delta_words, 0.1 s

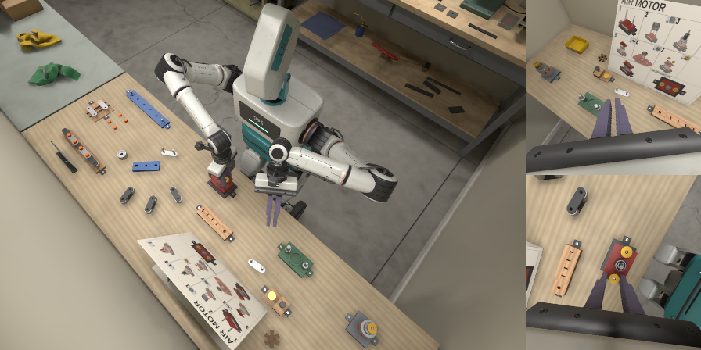R -115 1043 550, 0 100 0, 46 0 89, 30. L 60 928 330, -5 82 -57, -100 0 10, 9. Base. Camera 1151, 3 88 48, 100 -3 0

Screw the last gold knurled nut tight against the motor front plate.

R away 1 ccw 6 open 10 L right 0 open 1 B500500500
